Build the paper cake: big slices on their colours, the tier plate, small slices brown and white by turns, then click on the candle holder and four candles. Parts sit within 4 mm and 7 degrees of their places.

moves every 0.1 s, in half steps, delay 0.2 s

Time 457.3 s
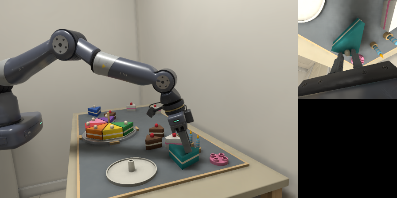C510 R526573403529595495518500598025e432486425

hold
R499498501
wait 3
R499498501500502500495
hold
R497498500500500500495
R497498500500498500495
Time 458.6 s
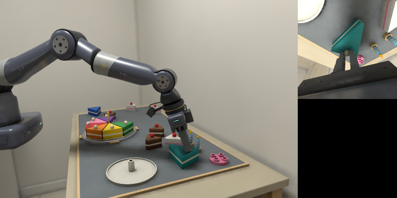C510 R526573403529596495518500598014e432486425

R499490499500500500505
R497476500
R491460514500496500500
R478448535500488500500
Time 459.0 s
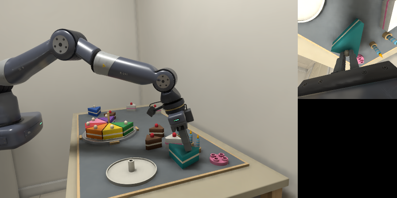C510 R526572403529596495518500598013e432486425

R464442558500478500500
R453440579500470500500
R443448597500464500500
R435454609500458500500
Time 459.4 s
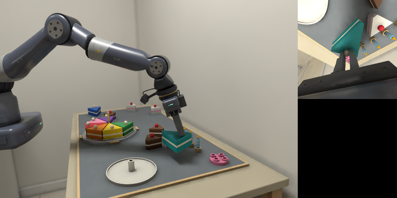C510 R519560415530595499503500600013e426469430

R431464616501454501500
R429474621501454501500
R428482622501454501500
R428488622500452500500
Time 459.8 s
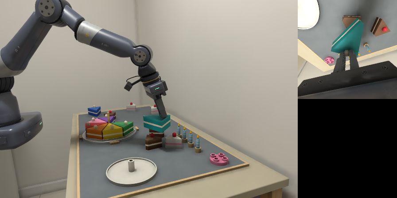C510 R505552440529595509470500595013e416452441

R428492619500454500500
R426494620501454501500
R428498616501454501500
R432504609501456501500
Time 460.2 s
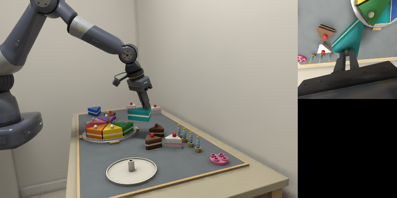C510 R490550467524596517439501579013e407444451

R438512598501460501500
R450520582501468501500
R465534557500478500500
R479548530501488499500
